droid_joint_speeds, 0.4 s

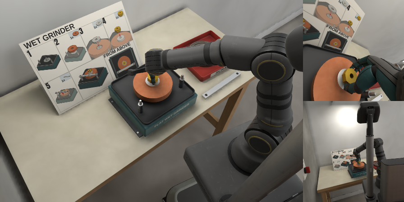R joints -26 11 14 112 -48 52 96, 443 184 148, 0 0 -100, 88 -48 0, 37, tips 10 14 104, 21 64 106, 5 64 106. Torso joints 504. Base. Camera -126 464 881, 52 -25 -81, -42 -91 2

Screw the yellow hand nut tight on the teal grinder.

[0.00, 0.01, 0.00, -0.02, 0.02, 0.02, -0.01, 0.33, 0.005, -0.020, 0.000, -0.003, 0.016, 0.000, -0.001, 0.022, 0.000, 0.000, 0.000, 0.000, 0.000]
